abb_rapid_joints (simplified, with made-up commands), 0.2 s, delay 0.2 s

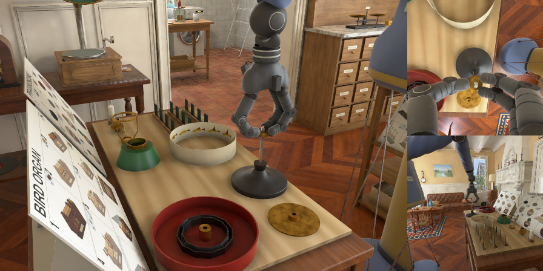R joints 108 12 -113 104 -68 15 -6, 689 72 153, -3 -1 -100, -99 -11 4, 16, tips 0 -22 159, 15 18 160, -15 17 160. Torso joints 737. Camera 1069 731 493, -30 -86 -42, -94 33 0
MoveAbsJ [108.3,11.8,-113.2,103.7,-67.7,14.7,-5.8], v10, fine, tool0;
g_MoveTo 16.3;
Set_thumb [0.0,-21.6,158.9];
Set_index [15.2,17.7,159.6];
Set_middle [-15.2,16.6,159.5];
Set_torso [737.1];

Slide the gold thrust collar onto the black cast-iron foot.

MoveAbsJ [105.1,11.0,-115.8,102.7,-65.3,11.5,-6.1], v150, fine, tool0;
g_MoveTo 1.6;
Set_thumb [0.0,-18.0,157.8];
Set_index [15.2,13.5,157.5];
Set_middle [-15.2,13.9,158.3];
